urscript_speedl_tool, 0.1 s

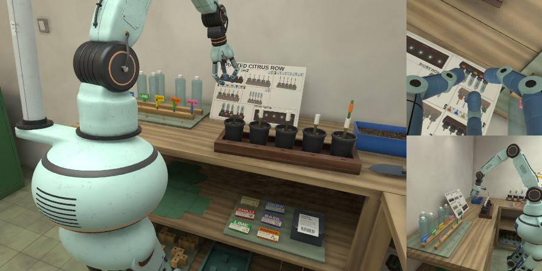R 102 239 1162, 25 95 17, -87 15 46, 28, tips 0 -22 146, 19 11 147, -19 11 147. Base. Camera 474, 1 39 92, 100 -2 0

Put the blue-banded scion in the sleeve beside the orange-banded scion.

speedl(in_tool([-0.012, 0.231, 0.043, -0.07, -0.05, -0.16]), a=5)
rq_move(205)
set_thumb([0.000, 0.000, 0.000])
set_index([0.000, 0.000, 0.000])
set_middle([0.000, 0.000, 0.000])
set_base([0.000, 0.000, 0.00])
